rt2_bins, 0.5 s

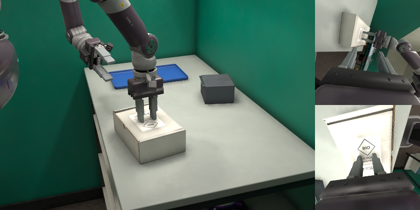R 490 -4 88, -1 -1 -100, -99 -15 1, 30. L 412 181 186, 35 -86 -36, 14 -33 93, 60. Base. Camera 267 -947 585, 24 87 -43, 96 -28 -4

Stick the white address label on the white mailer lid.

0 128 131 133 128 128 128 174 125 130 131 130 129 133 93 128 128 128
